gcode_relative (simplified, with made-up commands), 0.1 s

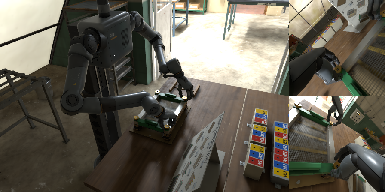R 462 -141 98, 0 0 -100, 51 86 0, 32, tips 17 23 123, 26 72 125, 6 72 124, -13 40 66. L 465 147 102, -1 1 -100, -96 29 1, 30, tips 17 -24 123, 26 -71 124, 6 -71 124, -13 -40 66. Base. Camera 794 -933 893, -41 71 -57, 88 46 -6

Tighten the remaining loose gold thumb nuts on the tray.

T1 G91 G1 X0.0 Y0.0 Z0.0 A0.0 B0.0 C0.0 S30.5
T1 M100 (thumb) 0.0 -5.2 1.2
T1 M100 (index) -0.1 1.6 1.2
T2 G91 G1 X0.0 Y0.0 Z0.0 A0.0 B0.0 C0.0 S33.1
